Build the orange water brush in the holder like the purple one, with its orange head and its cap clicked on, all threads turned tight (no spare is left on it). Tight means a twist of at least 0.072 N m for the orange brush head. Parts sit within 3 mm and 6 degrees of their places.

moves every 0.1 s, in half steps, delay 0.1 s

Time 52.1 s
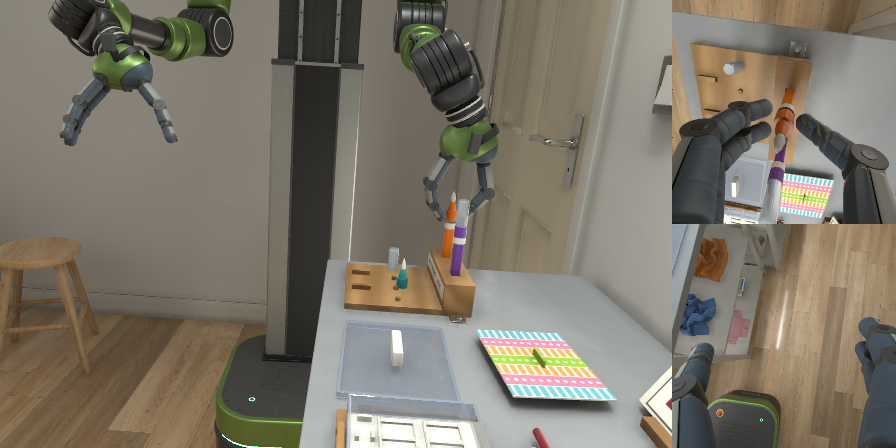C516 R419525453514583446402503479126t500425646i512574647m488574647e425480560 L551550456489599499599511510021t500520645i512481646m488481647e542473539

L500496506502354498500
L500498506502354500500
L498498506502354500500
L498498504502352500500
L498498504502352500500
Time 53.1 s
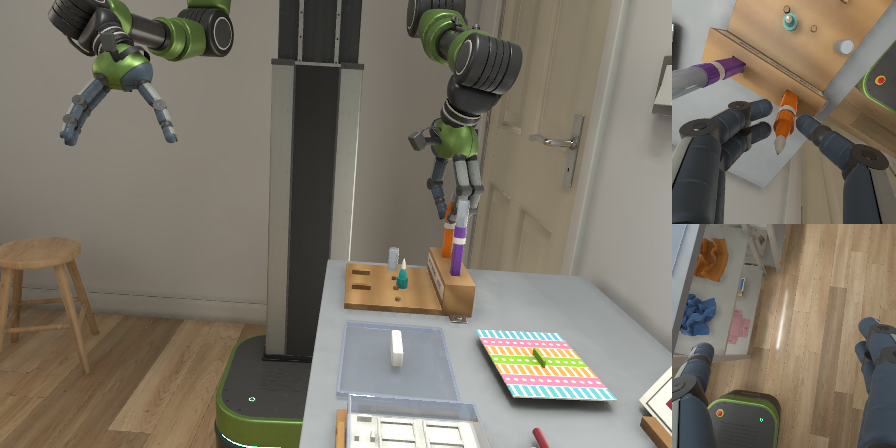C516 R419525453514583446402503479126t500425646i512574647m488574647e425480560 L551550456506599490451512587021t500520645i512481646m488481647e548466529

L498498502500352502500
L498498500500352502500
L498498500500358502500
L498498500498380502500
L498498502498408502500
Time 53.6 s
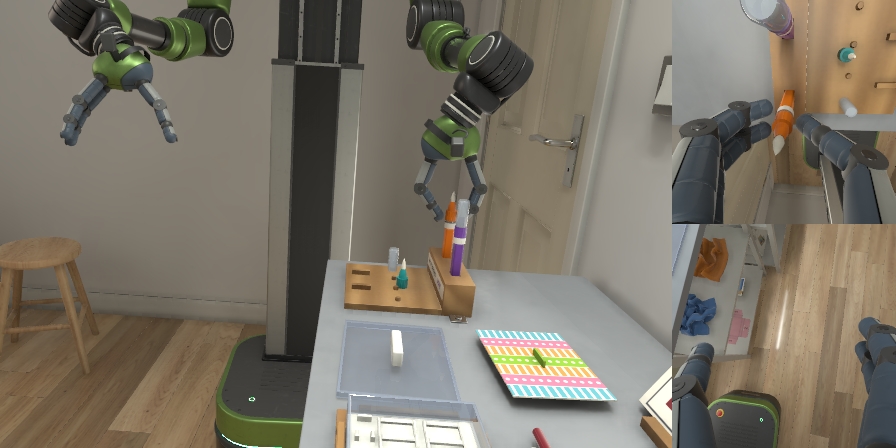C516 R419525453514583446402503479126t500425646i512574647m488574647e425480560 L551549455512599500401512507021t500520645i512481646m488481647e549472538

L498498502498444502500
hold
hold
hold
hold
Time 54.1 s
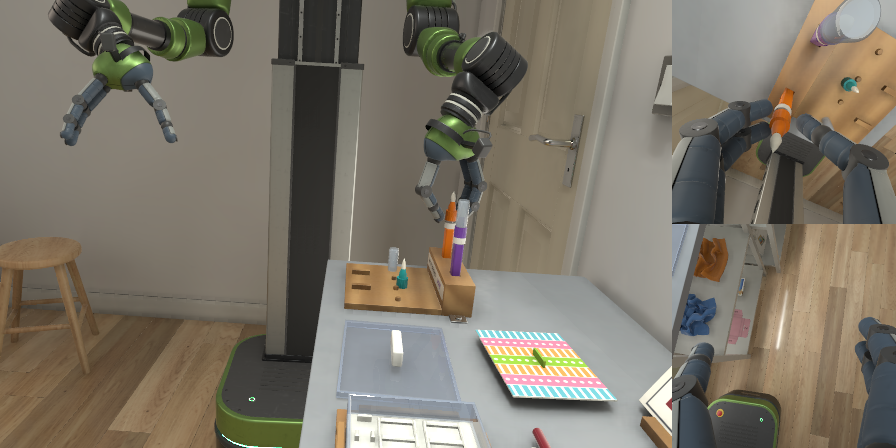C516 R419525453514583446402503479126t500425646i512574647m488574647e425480560 L550549455510599504407511466021t500520645i512481646m488481647e548474543

hold
Lt500496500i500505500m500505500
L502498502
Lt500496500m500505500
L502500502500502500500t500496500i500505500m500505500
L500500502500506500500t500496500i500505500m500505500
